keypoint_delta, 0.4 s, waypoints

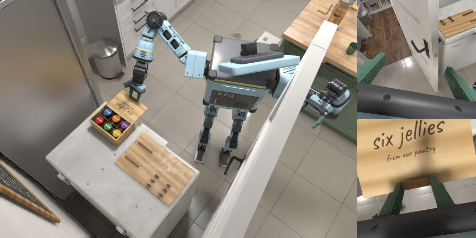R -245 1638 1046, -23 93 -29, -79 0 62, 49. L 658 1304 719, -66 50 -56, -41 39 82, 110. Base. Camera 2589, 2 88 48, 100 -2 0

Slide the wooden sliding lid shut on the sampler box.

R455502442491498505507499492 L500500500 B500500500
